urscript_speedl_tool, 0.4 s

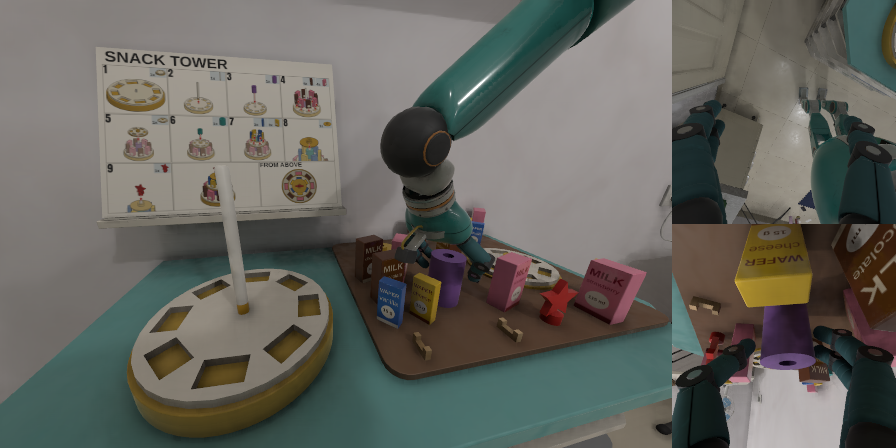R 191 184 341, 45 82 35, -63 1 78, 62, tips 0 -40 146, 12 39 147, -12 39 146. L -384 -59 -111, 0 100 0, 82 0 57, 126, tips 0 75 145, 12 -74 147, -12 -74 147. Base. Head -35 18. Camera 263, 0 31 95, 100 0 0

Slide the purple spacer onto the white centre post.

speedl(in_tool([0.000, 0.000, 0.000, 0.00, 0.00, 0.00]), a=5) # right
rq_move(186) # right
set_thumb([0.000, 0.040, -0.007]) # right
set_index([0.000, -0.032, -0.006]) # right
set_middle([0.000, -0.032, -0.003]) # right
speedl(in_tool([0.000, 0.000, 0.000, 0.00, 0.00, 0.00]), a=5) # left
rq_move(0) # left
set_thumb([0.000, 0.000, 0.000]) # left
set_index([0.000, 0.000, 0.000]) # left
set_middle([0.000, 0.000, 0.000]) # left
set_base([0.000, 0.000, 0.000])
set_head([0.00, 0.00])
